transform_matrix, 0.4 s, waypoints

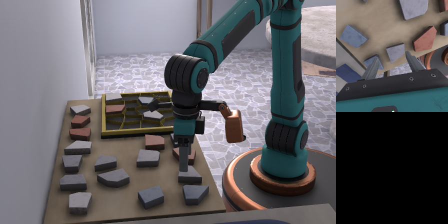R 489 553 865, 0 -1 -100, -16 -99 1, 72. Camera 548 1505 1423, -2 -91 -41, -100 2 -1
matrix: 0.987 -0.162 0.002 0.489 -0.162 -0.987 -0.007 0.553 0.003 0.007 -1.000 0.865; gripper: 0.072

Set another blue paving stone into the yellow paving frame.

matrix: 0.992 -0.123 0.002 0.468 -0.123 -0.992 0.000 0.634 0.002 0.000 -1.000 0.856
